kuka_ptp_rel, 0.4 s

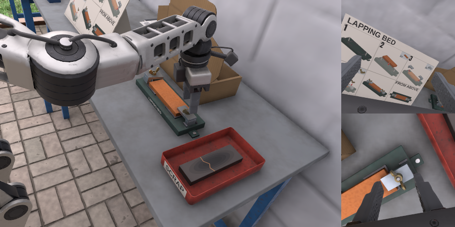R joints 72 45 -65 60 -111 88 35, 572 -387 933, 10 -4 -99, -40 -92 -1, 48. L joints 17 74 20 135 69 -68 -129, 438 304 1221, 91 -21 -37, -9 -94 32, 110. Torso joints 436. Camera 174 -745 1335, 52 55 -65, 80 -59 14

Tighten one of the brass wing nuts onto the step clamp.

R: PTP_REL {A1 -3.83, A2 3.28, A3 -0.40, A4 6.05, A5 -1.15, A6 -6.80, A7 -5.82}
R: GRIP(44.2)
L: PTP_REL {A1 -0.02, A2 -0.04, A3 0.08, A4 0.05, A5 0.00, A6 -0.07, A7 0.00}
